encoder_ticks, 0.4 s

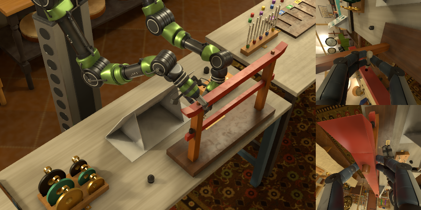R joints -6 20 106 -2 -70 -148, 670 -131 367, 31 35 -88, -92 34 -19, 31, tips 0 -24 145, 12 24 146, -12 24 147. L joints -10 30 62 18 -84 -86, 639 -37 218, 0 -86 -52, 14 51 -85, 5, tips 0 12 145, 12 -11 147, -12 -9 147. Torso joints 693. Base. Camera 1161 -1202 1587, -37 58 -72, 84 54 1
1983,2277,3250,2024,1252,369,31,0,-24,145,12,24,146,-12,24,147,1939,2388,2758,2258,1088,1068,5,0,12,145,12,-11,147,-12,-9,147,693,0,0,2048

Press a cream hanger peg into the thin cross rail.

1983,2276,3250,2024,1254,369,16,0,-14,142,12,15,144,-12,15,145,1939,2389,2759,2256,1089,1074,0,0,0,141,12,-1,143,-12,-2,143,693,0,0,2048
